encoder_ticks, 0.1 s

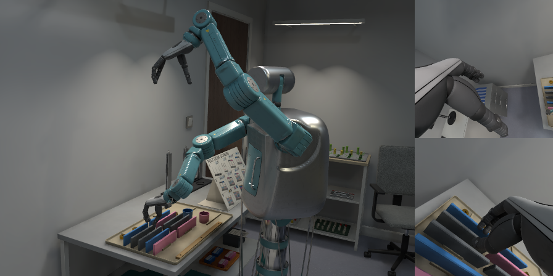R joints 72 -9 -110 55 36 -85 119, 546 -17 103, 16 -13 -98, 78 -59 20, 19, tips 15 30 124, 21 64 125, 4 64 126. L joints 127 23 -59 65 74 -115 38, 478 184 705, 0 0 -100, -100 0 0, 96, tips 15 12 123, 21 -106 124, 4 -106 125. Torso joints 427. Base. Camera 555 1475 750, -16 -97 -18, -99 15 4
2869,1945,797,2670,2453,1077,3401,19,15,30,124,21,64,125,4,64,126,3493,2308,1371,2793,2893,735,2484,96,15,12,123,21,-106,124,4,-106,125,427,0,0,2048

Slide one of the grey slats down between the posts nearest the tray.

2834,1935,824,2635,2401,1093,3377,19,16,30,125,21,64,126,4,64,126,3493,2308,1371,2791,2893,735,2483,96,15,12,123,21,-106,124,4,-106,125,427,0,0,2048
